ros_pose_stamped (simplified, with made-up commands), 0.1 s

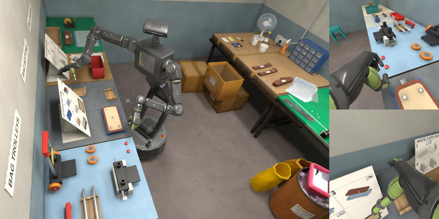R 581 -384 243, 55 18 -82, 30 -95 -1, 96, tips 15 -31 112, 21 125 112, 4 125 113, -12 125 109, -29 121 88. L 501 220 108, 46 -26 -85, -49 -87 0, 13, tips 18 -27 106, 17 -67 107, 6 -43 74, -10 -40 66, -21 -39 60. Base. Camera 1219 944 1332, -61 -38 -70, -64 76 15
right_pose: {position: {x: 0.5810, y: -0.3838, z: 0.2428}, orientation: {x: -0.942, y: -0.143, z: -0.299, w: 0.049}}
right_gripper: {position: 0.0960}
right_thumb: {thumb_x: 0.0151, thumb_y: -0.0315, thumb_z: 0.1116}
right_index: {index_x: 0.0210, index_y: 0.1247, index_z: 0.1118}
right_middle: {middle_x: 0.0042, middle_y: 0.1253, middle_z: 0.1128}
right_ring: {ring_x: -0.0123, ring_y: 0.1251, ring_z: 0.1090}
right_little: {little_x: -0.0293, little_y: 0.1209, little_z: 0.0884}
left_pose: {position: {x: 0.5014, y: 0.2197, z: 0.1080}, orientation: {x: 0.931, y: -0.243, z: 0.265, w: 0.071}}
left_gripper: {position: 0.0135}
left_thumb: {thumb_x: 0.0176, thumb_y: -0.0269, thumb_z: 0.1060}
left_index: {index_x: 0.0174, index_y: -0.0674, index_z: 0.1074}
left_middle: {middle_x: 0.0064, middle_y: -0.0434, middle_z: 0.0744}
left_ring: {ring_x: -0.0099, ring_y: -0.0404, ring_z: 0.0661}
left_little: {little_x: -0.0214, little_y: -0.0387, little_z: 0.0597}
base: {forward: 0.0000, left: 0.0000, turn_left: 0.000}

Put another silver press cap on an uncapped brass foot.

right_pose: {position: {x: 0.5809, y: -0.3839, z: 0.2425}, orientation: {x: -0.942, y: -0.143, z: -0.298, w: 0.049}}
right_thumb: {thumb_x: 0.0145, thumb_y: -0.0321, thumb_z: 0.1115}
right_index: {index_x: 0.0211, index_y: 0.1249, index_z: 0.1117}
right_middle: {middle_x: 0.0043, middle_y: 0.1258, middle_z: 0.1120}
right_ring: {ring_x: -0.0122, ring_y: 0.1252, ring_z: 0.1092}
right_little: {little_x: -0.0290, little_y: 0.1212, little_z: 0.0882}
left_pose: {position: {x: 0.5064, y: 0.2686, z: 0.1262}, orientation: {x: 0.936, y: -0.210, z: 0.275, w: 0.064}}
left_gripper: {position: 0.0136}
left_thumb: {thumb_x: 0.0175, thumb_y: -0.0269, thumb_z: 0.1060}
left_index: {index_x: 0.0175, index_y: -0.0672, index_z: 0.1073}
left_middle: {middle_x: 0.0064, middle_y: -0.0434, middle_z: 0.0746}
left_ring: {ring_x: -0.0099, ring_y: -0.0405, ring_z: 0.0662}
left_little: {little_x: -0.0212, little_y: -0.0386, little_z: 0.0597}
base: {forward: 0.0001, left: 0.0000, turn_left: 0.000}
